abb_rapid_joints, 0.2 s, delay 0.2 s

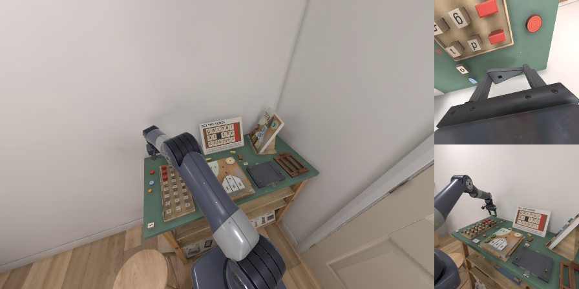R joints -20 67 38 -7 58 -159, 731 224 68, 31 1 -95, -3 100 0, 71. Torso joints 517. Base. Camera 21 125 702, 71 -27 -65, -35 -94 0
MoveAbsJ [-20.2,66.6,38.1,-6.6,57.9,-158.6], vmax, fine, tool0;
g_MoveTo 71.1;
Set_torso [517.4];
Set_base [0.0,0.0,0.0];

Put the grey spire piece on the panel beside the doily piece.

MoveAbsJ [-18.1,60.2,49.9,-12.2,55.1,-141.0], vmax, fine, tool0;
g_MoveTo 61.5;
Set_base [0.2,-0.2,0.0];
